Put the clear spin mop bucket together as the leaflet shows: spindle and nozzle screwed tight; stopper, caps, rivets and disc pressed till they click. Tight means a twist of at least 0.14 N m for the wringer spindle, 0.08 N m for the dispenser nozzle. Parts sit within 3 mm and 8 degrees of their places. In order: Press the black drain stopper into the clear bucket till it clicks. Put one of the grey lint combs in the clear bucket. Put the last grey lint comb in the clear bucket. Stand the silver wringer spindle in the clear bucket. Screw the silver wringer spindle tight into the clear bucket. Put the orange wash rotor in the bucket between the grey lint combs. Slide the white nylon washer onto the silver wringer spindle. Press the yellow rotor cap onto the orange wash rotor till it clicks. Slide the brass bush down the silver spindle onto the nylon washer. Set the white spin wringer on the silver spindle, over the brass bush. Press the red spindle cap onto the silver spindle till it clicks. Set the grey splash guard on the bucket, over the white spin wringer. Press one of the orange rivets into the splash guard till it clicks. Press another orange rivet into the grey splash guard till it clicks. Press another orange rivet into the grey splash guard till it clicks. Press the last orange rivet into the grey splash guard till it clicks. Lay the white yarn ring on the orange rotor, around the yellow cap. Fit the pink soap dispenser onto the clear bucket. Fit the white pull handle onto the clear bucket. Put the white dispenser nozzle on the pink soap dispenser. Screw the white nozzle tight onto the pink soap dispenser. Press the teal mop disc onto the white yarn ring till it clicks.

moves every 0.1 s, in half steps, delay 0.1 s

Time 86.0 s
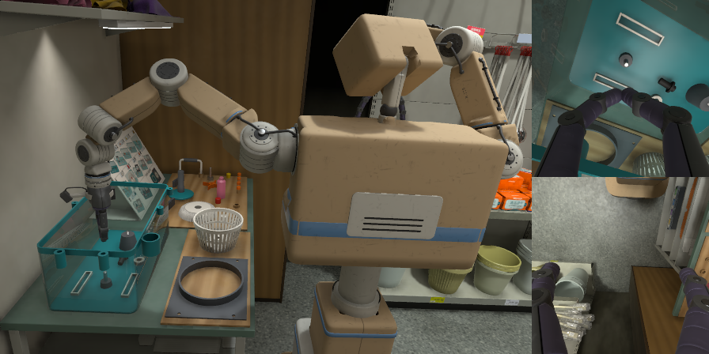C522 R602560555500600500400500494126t500426646i500574647e627504500 L408637467500600499450501587000t500509646i500495646e449537492

hold
hold
hold
L500510516508482491500t500499499i500502499
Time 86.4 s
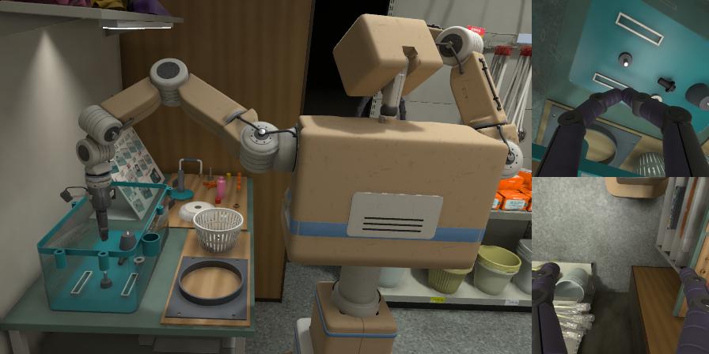C522 R602560555500600500400500494126t500426646i500574647e627504500 L408636468500600499450501587000t500509646i500495646e449537492

L499524533515462479500t500505500i500494500
L499540546522448474500t500514500i500483501
L499548548526444475500t500517501i500479501
L499552551530442476500t500512500
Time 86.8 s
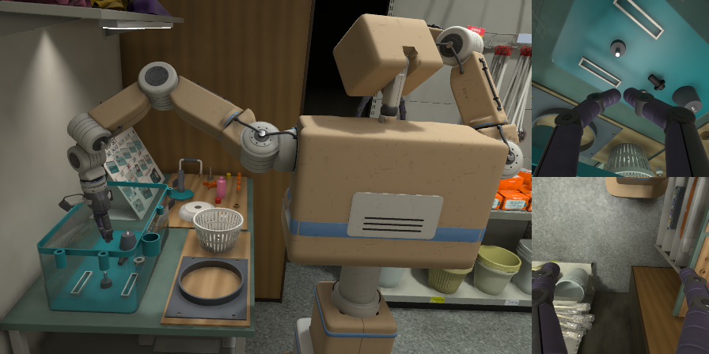C522 R602560555500600500400500494126t500426646i500574647e627504500 L408640472509599507436501576002t500511645i500493646e444540483

L499552551533442478500i500492500
L501554552537440484500t500501500
L503554549537442486500
L504552542532452493500i500501500
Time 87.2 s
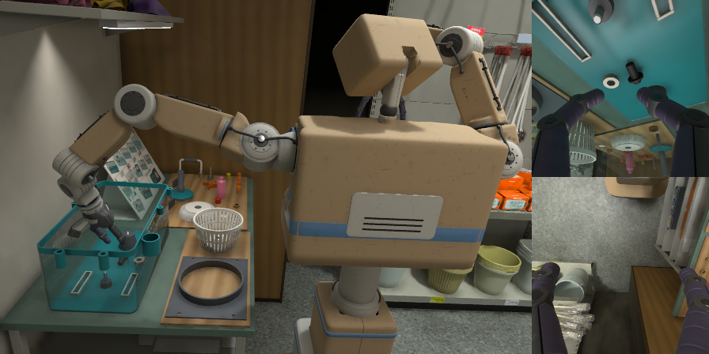C522 R602560555500600500400500494126t500426646i500574647e627504500 L407654486517591538407501538035t500526646i500475647e437551466

L503550531525462498500t500499500
L503530515514478499500
L503510503t500499500
hold
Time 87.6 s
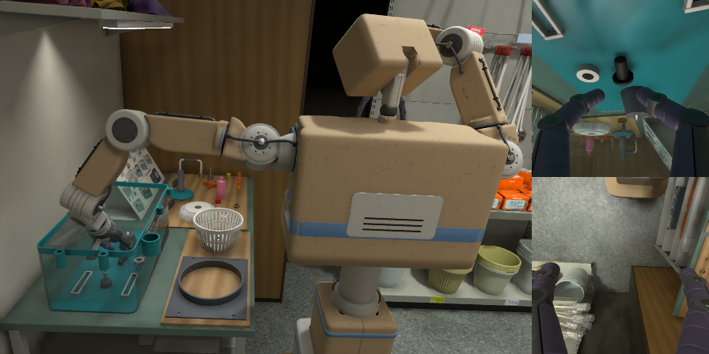C522 R602560555500600500400500494126t500426646i500574647e627504500 L408663493508582557401501513034t500526646i500475647e435561458

hold
hold
L501500498
L501506498
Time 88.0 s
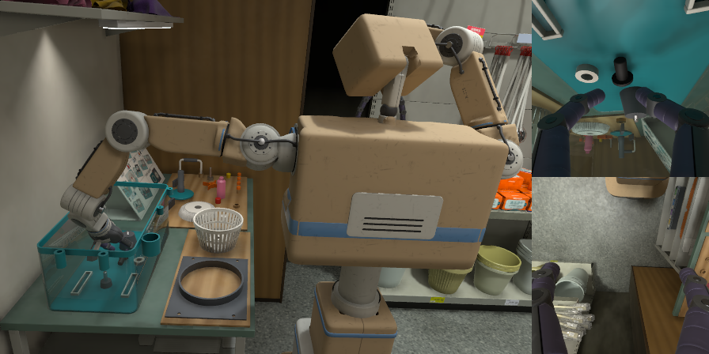C522 R602560555500600500400500494126t500426646i500574647e627504500 L407664493507582557401501511033t500525646i500476647e435561458

L503508500500500503500
L504508498
L504508498
L501508498
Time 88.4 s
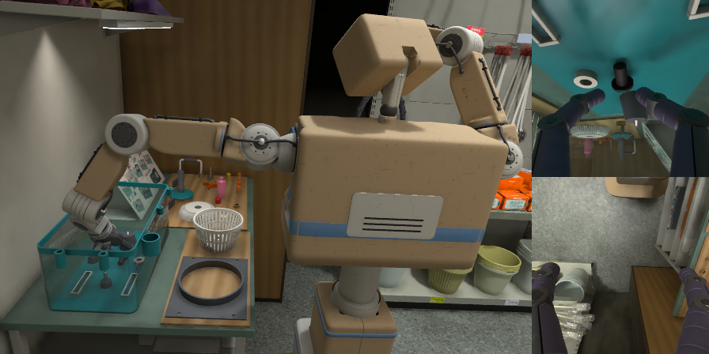C522 R602560555500600500400500494126t500426646i500574647e627504500 L408666494507582557401500511033t500525646i500476647e435562457

L501508498499498502500
L504508498
L504506498
L501508498
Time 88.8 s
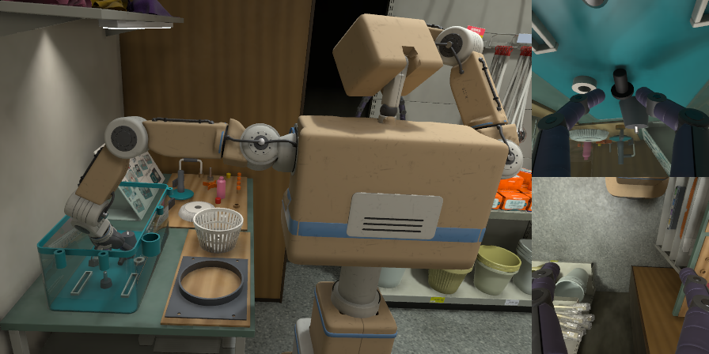C522 R602560555500600500400500494126t500426646i500574647e627504500 L408669494506582557401500511033t500525646i500476647e435564457

L501508498
L501508498
L503508497
L503508497
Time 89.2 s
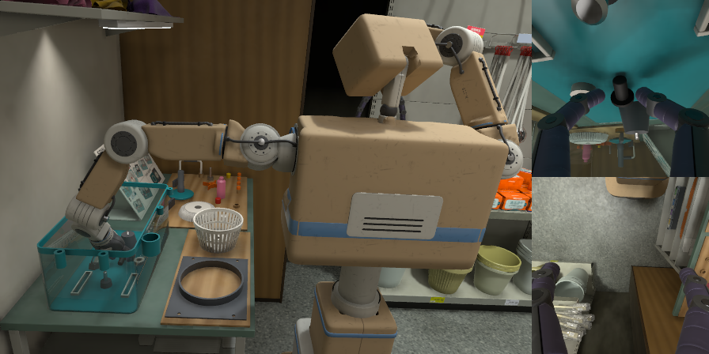C522 R602560555500600500400500494126t500426646i500574647e627504500 L407671494506582557401500511033t500525646i500476647e435566456

L503506500
L503506500
L501508498
L501506498
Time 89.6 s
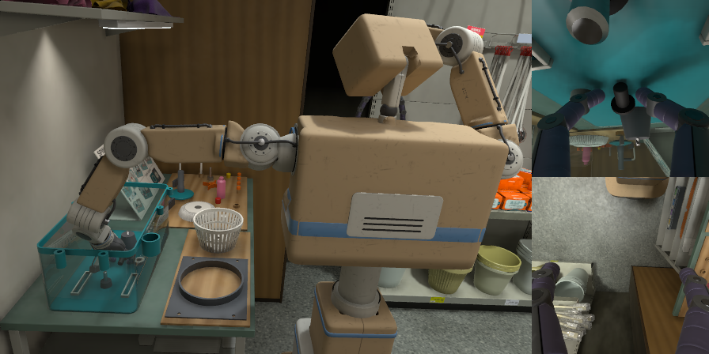C522 R602560555500600500400500494126t500426646i500574647e627504500 L408674494506582557401500511033t500525646i500476647e435568455

hold
L503496497
hold
hold
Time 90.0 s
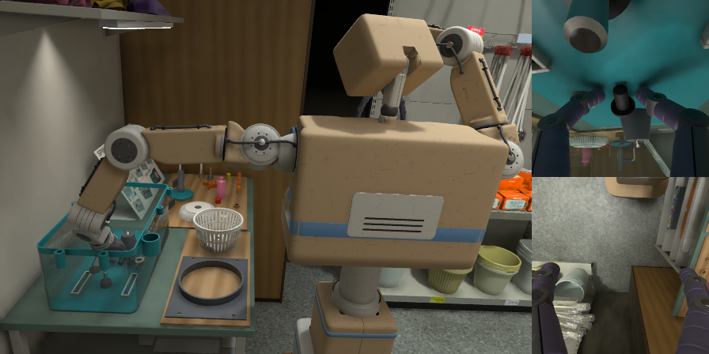C522 R602560555500600500400500494126t500426646i500574647e627504500 L407674494506582557401500511033t500525646i500476647e435569454

hold
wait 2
Lt500495500i500505500
hold
Lt500495500i500506500
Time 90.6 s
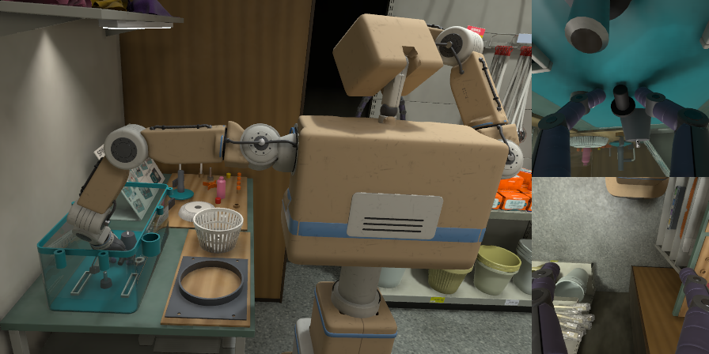C522 R602560555500600500400500494126t500426646i500574647e627504500 L407674494506582557401500511028t500522646i500477647e435569454

Lt500495500i500505500
Lt500495500i500505500
Lt500495500i500505500
Lt500495500i500506500
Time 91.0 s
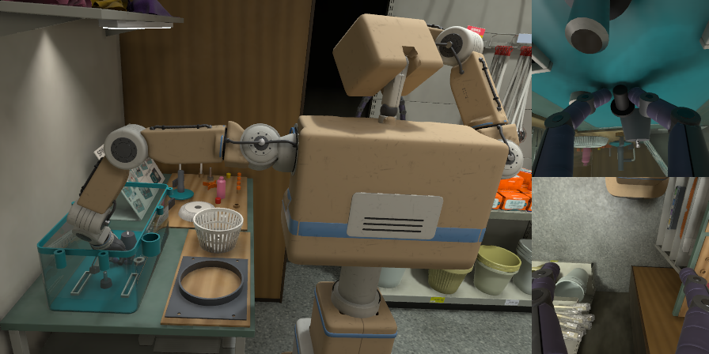C522 R602560555500600500400500494126t500426646i500574647e627504500 L407674494506582557401500511016t500516646i500483647e435569454

Lt500495500i500506500
Lt500496498i500507497
Lt500488494i500520490
Lt500481489i500530483
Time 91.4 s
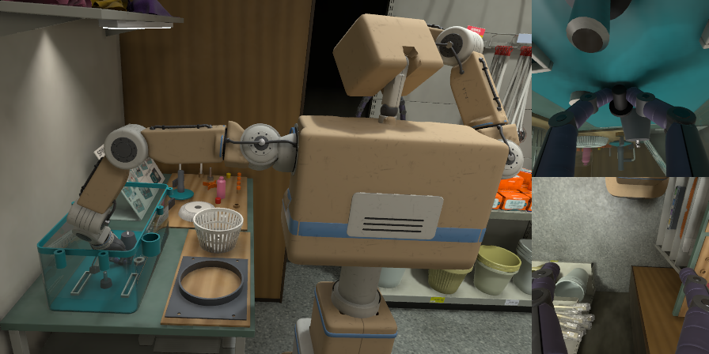C522 R602560555500600500400500494126t500426646i500574647e627504500 L407674494506582557401500511011t500514646i500486647e435569454

Lt500487494i500520491
L501480498t500491496i500514494
L501452498
L501424498497502500500
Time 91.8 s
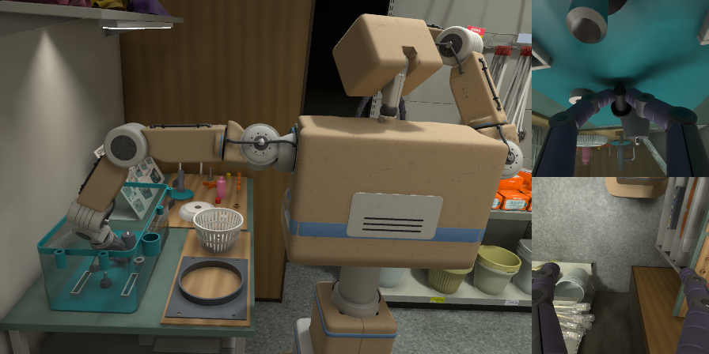C522 R602560555500600500400500494126t500426646i500574647e627504500 L407672494505582557401499510008t500512645i500488646e435568455

L501406498492504501500t500491496i500515493
L503398500488506498500t500488495i500518492
L502392501488506498500t500486494i500521490
L500390500487506500500t500484492i500524487
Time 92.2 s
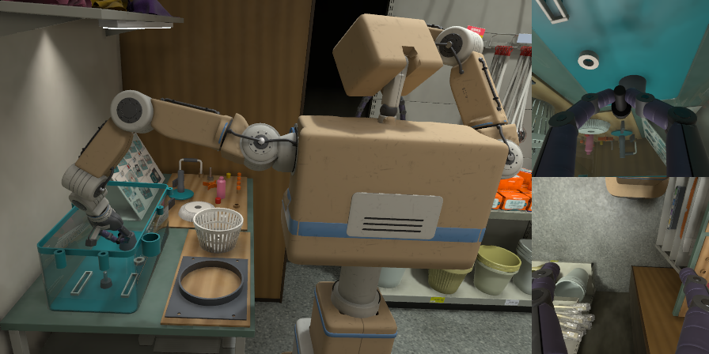C522 R602560555500600500400500494126t500426646i500574647e627504500 L407653494507586551401500513007t500512645i500488646e436551464

L501390498487506500500t500482491i500527485
L509392502487506500500t500480489i500529483
L519396508488506498500
L541412513486506499500i500530483
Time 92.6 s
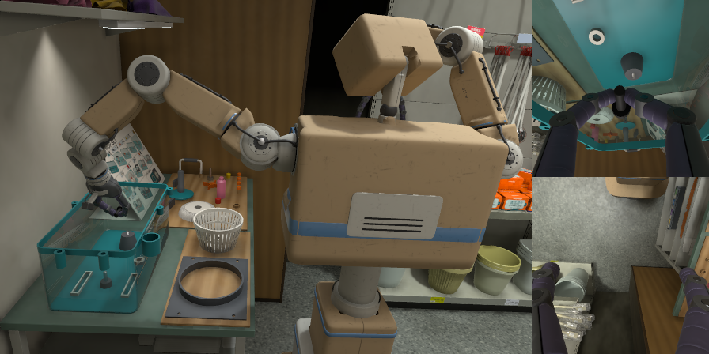C522 R602560555500600500400500494126t500426646i500574647e627504500 L408630494507590543401500516006t500511644i500489645e443534473

L571442514486506499500
L594466515487508500500e566450562
L604484513487508500500e570460563
L606494510487506500500
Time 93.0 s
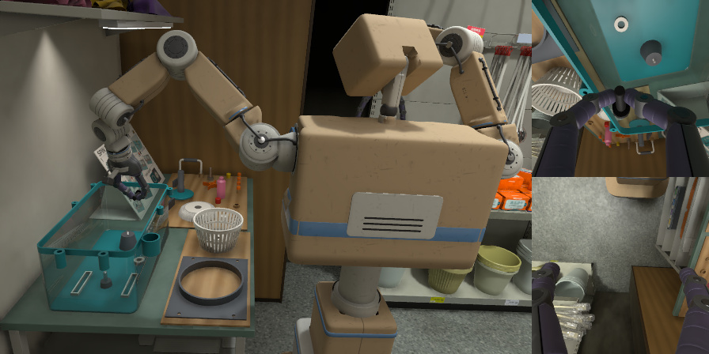C522 R602560555500600500400500494126t500426646i500574647e627504500 L423620498509594534402502520005t500511644i500489645e456520484

L607498508487506500500
L609500509486506499500
L608502511486506499500
L592522508487506500500
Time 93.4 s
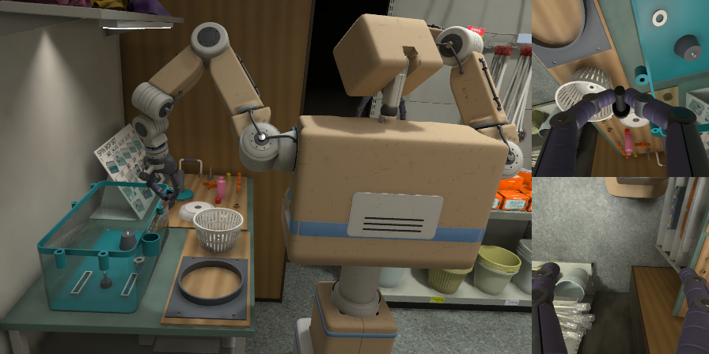C522 R602560555500600500400500494126t500426646i500574647e627504500 L445620500509597524403503524005t500511644i500489645e473515498

L569552505487506500500
L540568502488506498500t500483491i500526486
L516568500490504500500t500481491i500528485e485552537
L504548498494502501500t500480490i500529484
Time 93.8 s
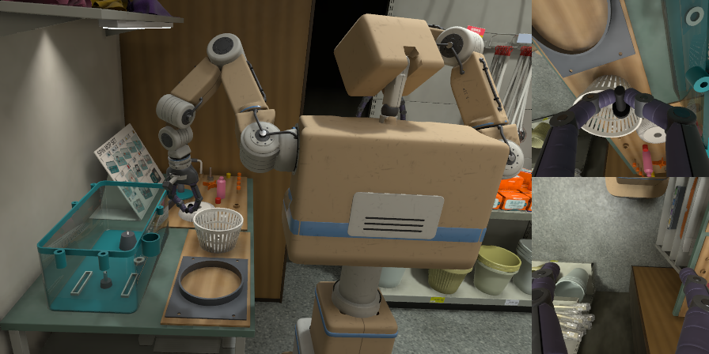C522 R602560555500600500400500494126t500426646i500574647e626504500 L457632501510598515404505527005t500511644i500489645e482521510

L504520498
Lt500483492i500526486
L503496497t500489495i500518492
Lt500493497i500512495
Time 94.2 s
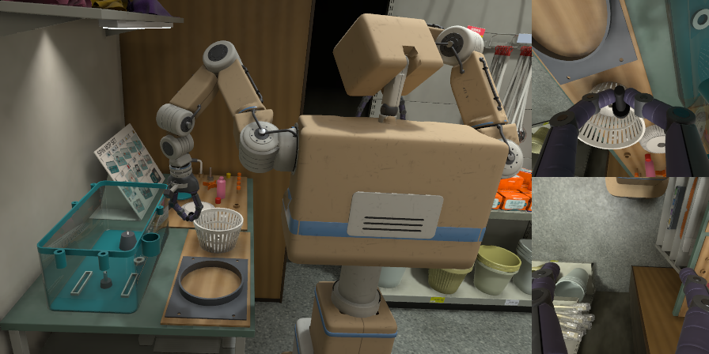C522 R602560555500600500400500494126t500426646i500574647e627504500 L457636501510599513404506528005t500511645i500489645e480526512

B501499500
B505497500
B510495500
B515492500
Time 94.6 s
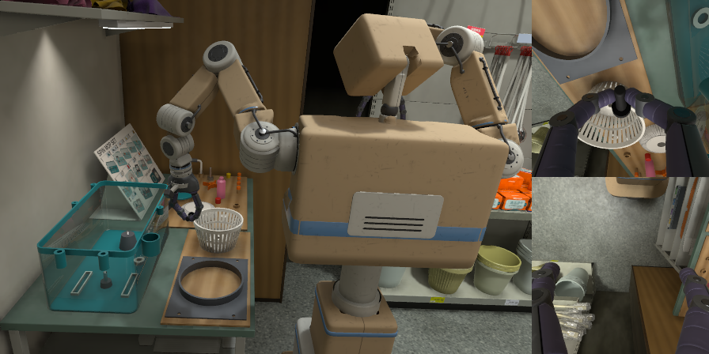C522 R602560556500600500400500494126t500426646i500574647e627504501 L458636502510599513404506528007t500512645i500488646e480526513

B520489500
B526486500
B531484500
B534482501
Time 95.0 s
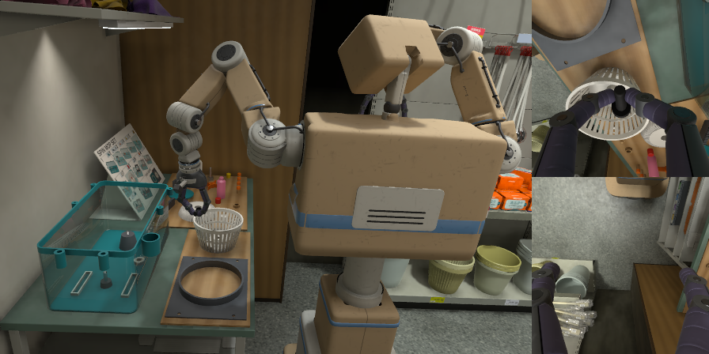C522 R607560566500600500400500494126t500426646i500574647e631504510 L462636512510599513404506528007t500512645i500488646e484526522

B538480501
L503496497 B542478500
B544476500
B545476500
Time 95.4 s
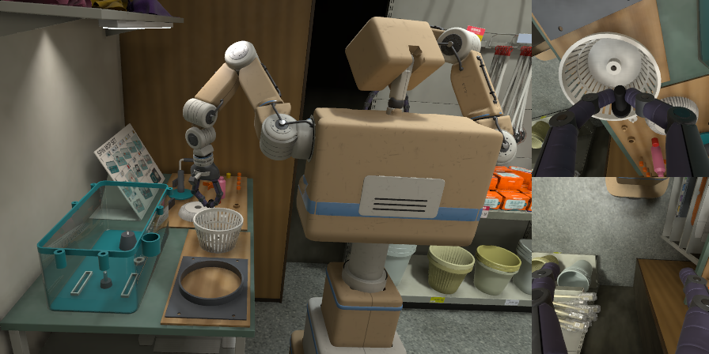C522 R615560583500600500400500494126t500426646i500574647e638504526 L470636529510599513404506527007t500512645i500488646e491526538

B546475500
B548474500
B547475500
B549474500
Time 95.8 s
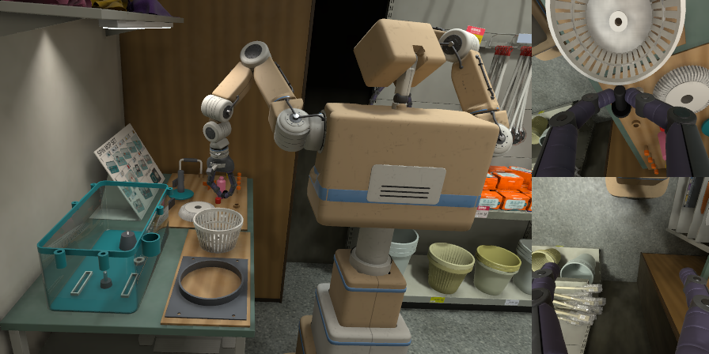C522 R624560603500600500400500494126t500426646i500574647e648504546 L479636549510599513404506527007t500512645i500488646e500526558

B546475500
B545476501
B542478501
B538479500
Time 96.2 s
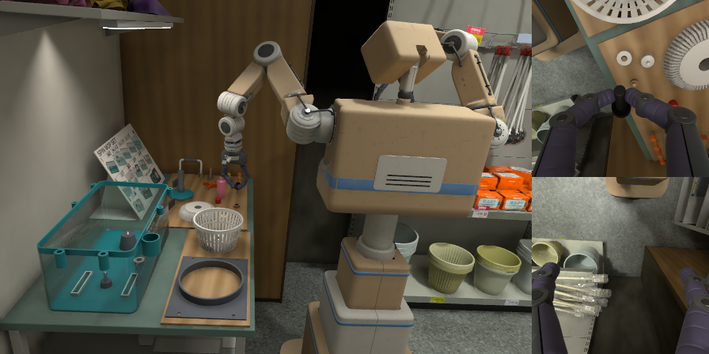C522 R633561624500600500400500494126t500426646i500574647e657504566 L489636570509599513404506527007t500512645i500488646e510526578

B535481500
B531483500
B527486500
B522488500
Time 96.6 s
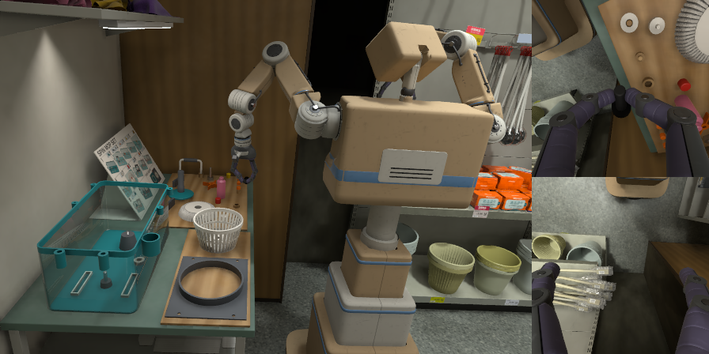C522 R640560638500600500400500494126t500426646i500574647e664504582 L495636584510599513404506527007t500512645i500488646e517526593

B516491500
B512494500
hold
hold
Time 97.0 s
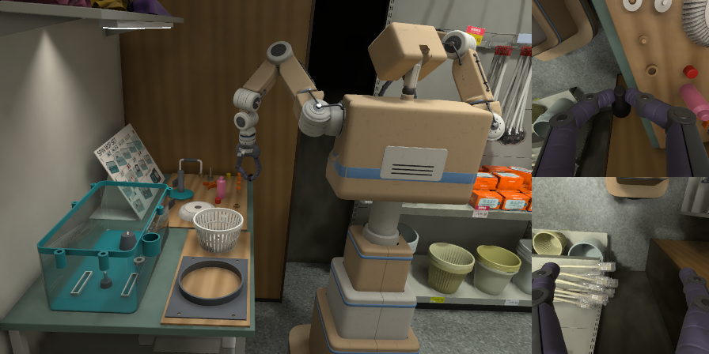C522 R643560644500600500400500494126t500426646i500574647e668504589 L498636590510599513404506527007t500512645i500488646e520526601

hold
hold
hold
hold
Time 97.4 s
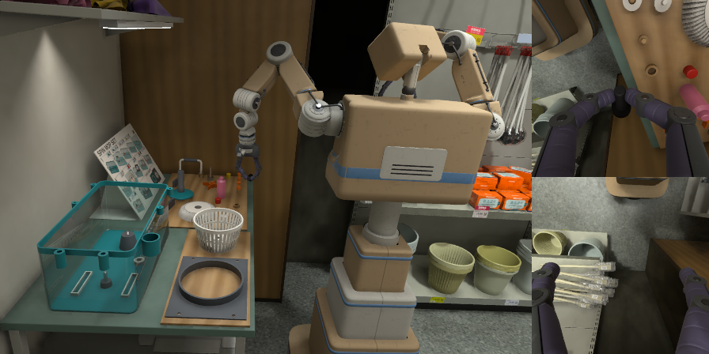C522 R643560644500600500400500494126t500426646i500574647e668504590 L498636590510599513404506527007t500512645i500488646e520526602

hold
hold
L501498498497502500500
L496504507479508503500
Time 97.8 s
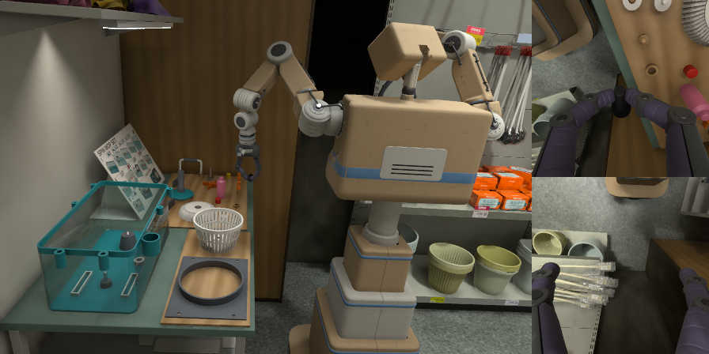C522 R643560645500600500400500494126t500426646i500574647e668504590 L498636591510599513404506527007t500512645i500488646e520526602

L492512519460516508500
L491520529450522513500
L491528529446524518500t500489495i500514494
L490532528444526521500t500491496i500513495
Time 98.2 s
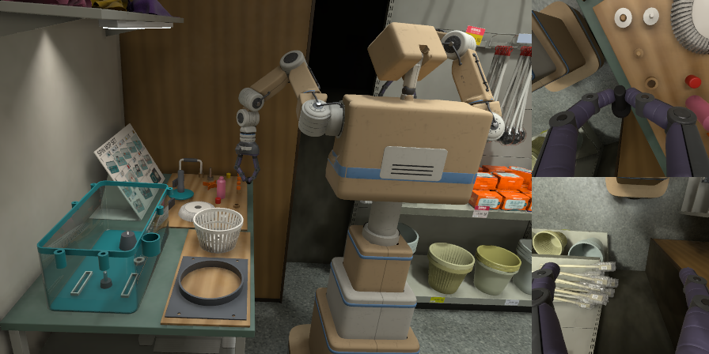C522 R643560645500600500400500494126t500426646i500574647e668504590 L496640594503599483408509537007t500512645i500488646e534533611

L490534525445524522500t500489495i500514494
L490534525448524525500t500487494i500518492
L490534525449524528500t500485493i500521490
L490534525451524532500t500483492i500524488
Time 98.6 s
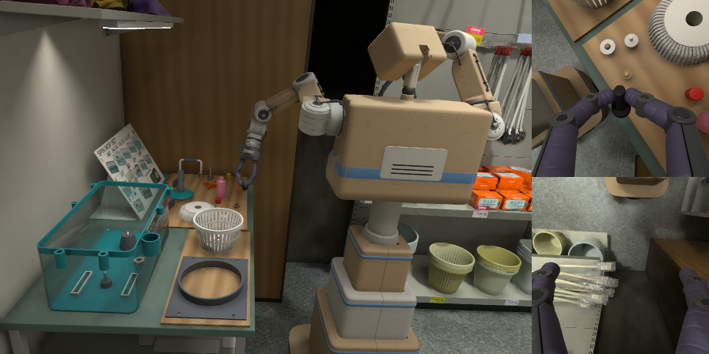C522 R643560645500600500400500494126t500426646i500574647e668504590 L493648599482583447414512549007t500512645i500488646e548551619

L491536524452526536500t500481490i500527485
L491538524454526537500t500480489i500530483
L491538524458526538500
L493538518466522535500t500480489i500531483
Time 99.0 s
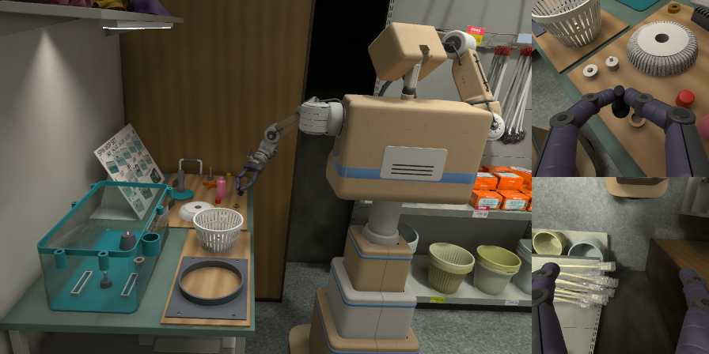C522 R643560645500600500400500494126t500426646i500574647e668504590 L489655605454552428420511559005t500510645i500489646e554574619

L495540512474516528500
L496524505486510514500
L497506497496504505500
L500496497t500482491i500527486
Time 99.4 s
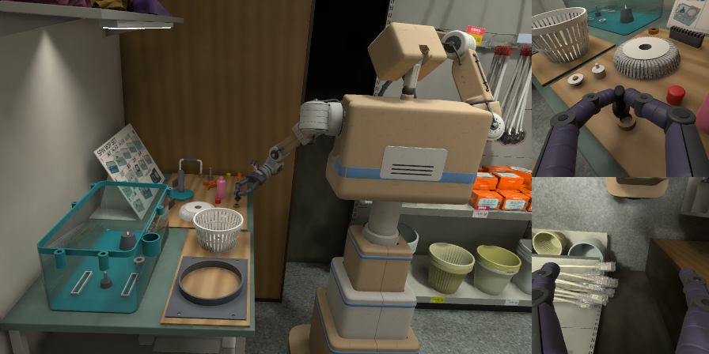C522 R643560645500600500400500494126t500426646i500574647e668504590 L488661607440532427425509565005t500510644i500489646e552592615

Lt500488495i500518492
Lt500492497i500513495
L498500499500500503500
L498506499
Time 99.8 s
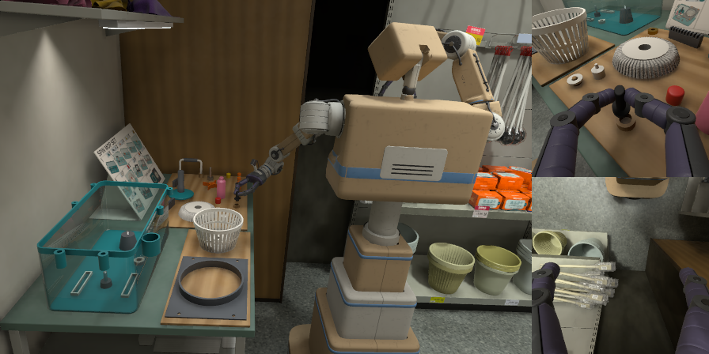C522 R643560645500600500400500494126t500426646i500574647e668504590 L488661607439532427425508566007t500511645i500488646e552593615

L500508497502500504500
L500508500502500504500
L501508498
L501506498502500501500
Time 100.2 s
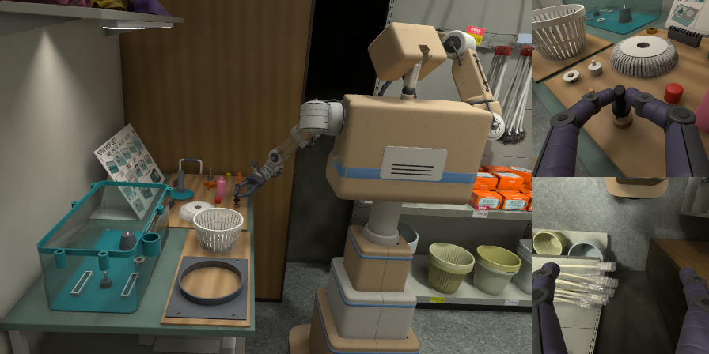C522 R643560645500600500400500494126t500426646i500574647e668504590 L487664608439530427425506566007t500512645i500488646e550595614

L503506497
L503508497
L503508497
L501508496
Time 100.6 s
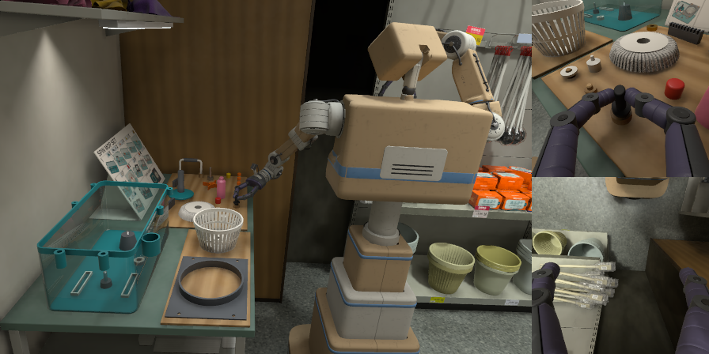C522 R643560645500600500400500494126t500426646i500574647e668504590 L487666608439531427425505566007t500512645i500488646e548597613

L501506496
hold
hold
Lt500491496i500513494
